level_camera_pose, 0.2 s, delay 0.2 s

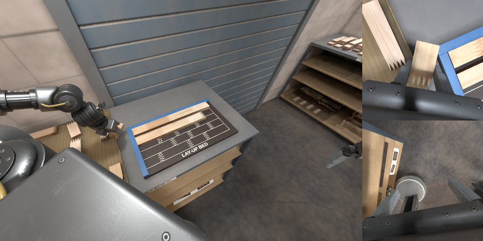R 509 416 162, 0 100 0, 88 0 -48, 110. L -334 573 433, 5 94 34, 99 0 -14, 47. Base. Head 29 49. Camera 647, 0 75 66, 100 0 0
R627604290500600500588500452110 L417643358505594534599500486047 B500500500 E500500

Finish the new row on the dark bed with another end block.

L442643367511594532595500467033
